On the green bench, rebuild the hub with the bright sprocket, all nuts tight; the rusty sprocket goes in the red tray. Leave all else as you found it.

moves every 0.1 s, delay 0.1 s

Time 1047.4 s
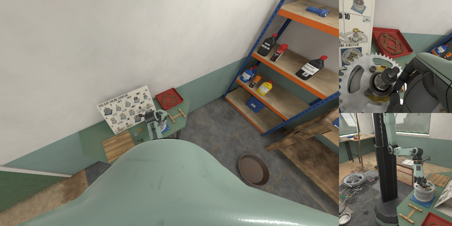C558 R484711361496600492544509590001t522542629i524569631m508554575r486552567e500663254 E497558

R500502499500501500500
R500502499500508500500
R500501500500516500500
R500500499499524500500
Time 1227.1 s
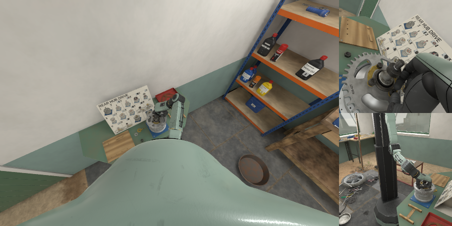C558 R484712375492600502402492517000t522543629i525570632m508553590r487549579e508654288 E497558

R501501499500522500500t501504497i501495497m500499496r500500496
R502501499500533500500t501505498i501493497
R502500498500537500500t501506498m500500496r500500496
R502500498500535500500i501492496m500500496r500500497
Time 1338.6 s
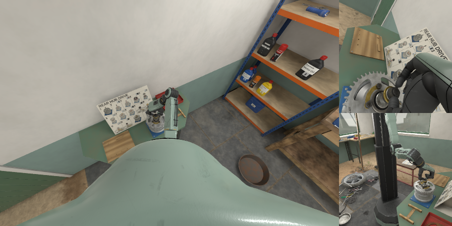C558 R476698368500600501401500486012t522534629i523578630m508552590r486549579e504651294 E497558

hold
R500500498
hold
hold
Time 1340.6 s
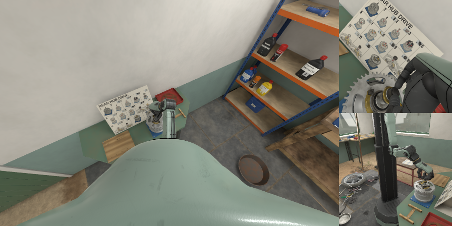C558 R477698368500600499438501579006t522538628i524574631m508552579r486550571e502662263 E497558

R500501499501532499500m500501498r500501497
R500501499501531500500
R500501499500531500500
R500501500500530499500
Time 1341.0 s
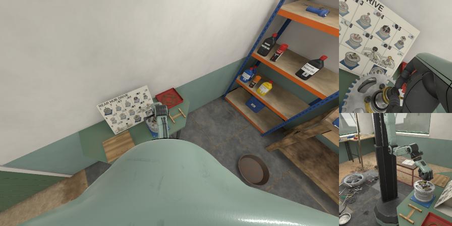C558 R478698368500600500482500598007t523538628i524574631m508553576r486551568e501663257 E497558

R500501500500530499500
R500501500500531500500
R500501500500532500500
R499501500500533499500
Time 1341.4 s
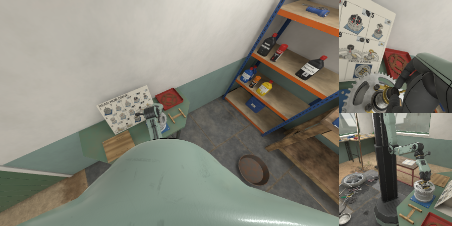C558 R478698367499600500529500596007t523538628i524574631m508553576r486551568e498663258 E497558

R499501500500535499500
R499501500499537500500
R499501500499540500500
R499501501499542499500
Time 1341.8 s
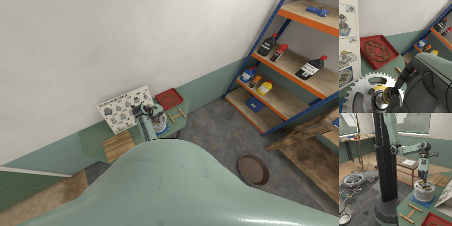C558 R478698367499600500575501567007t523537628i524574631m508553576r486551568e492660269 E497558

R499501501499539499500
R500500501499523499500
hold
R501500501499501500500
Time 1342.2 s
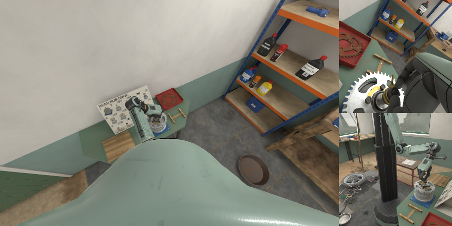C558 R478698366500600500596500528007t521537628i524574631m508553576r486551568e487657277 E497558

hold
Rt502506498i501494497r500501500
R500501501t500502499i500498499r500501500
R500501501500499500500t500499500i500501500r500499500
R501501501500497500500r500499500
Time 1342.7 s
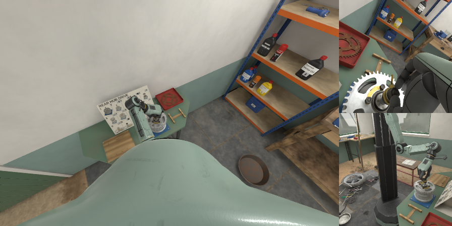C558 R477698367500600500596500528008t521537628i524574631m508553576r486551568e486657278 E497558

R501501501499492500500i500502500
R501502501499477500500t500498500
R501502501500463500500t500496501i499504500
R502502500500459500500t500495501
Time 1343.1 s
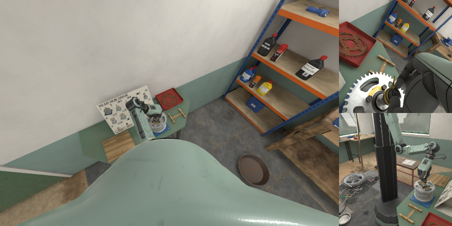C558 R478699367500600499586501551011t521535628i524576631m508553576r486550568e491660270 E497558

R502501500501460500500t500496500
R500501501501463500500t500499499
R499501501501465500500t501501500i500501500m500499504r500499504
R500501501501470501500t501502500m500499508r500499506
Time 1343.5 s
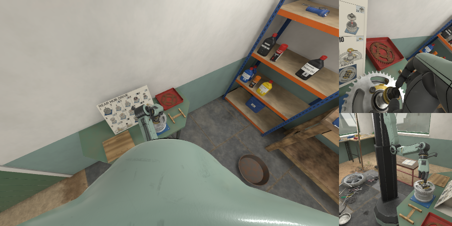C558 R477699367501600499544500590016t521531628i523579631m508553577r486550568e497663259 E497558

R501500501501482501500m500498509r500499507
Rt501501500m500500507r500499507
Rm500501505r500499505
Rr500500504
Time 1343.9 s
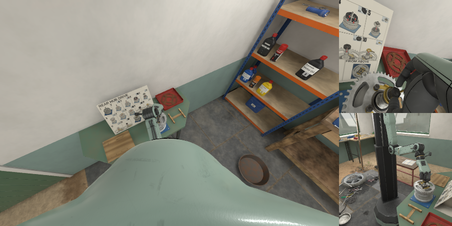C558 R478699368500600500522500598014t522533628i523579631m508552587r486549577e499663257 E497558

Rt500502500i500497500m500500502r500500502
Rt500505500i501495500
Ri501495500
Rt500499500i501495500
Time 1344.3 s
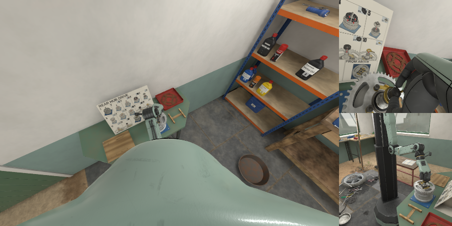C558 R478699368500600500522500597010t522535629i524576631m508552589r486548580e499663257 E497558

Ri500495500
Rt500503498i500496498
Rt501512495i502490494m500500497r500500497
Rt501513495i502490494m500499496r500500496
